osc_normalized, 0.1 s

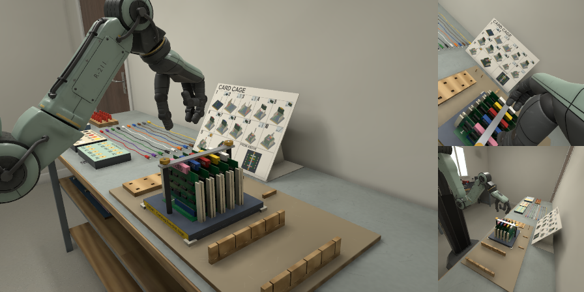R 541 112 267, 0 0 -100, 95 32 0, 55, tips 19 19 148, 31 93 150, 8 93 150, -13 48 80. Base. Camera 236 -585 447, 48 82 -32, 86 -51 -4

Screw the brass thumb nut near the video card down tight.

done
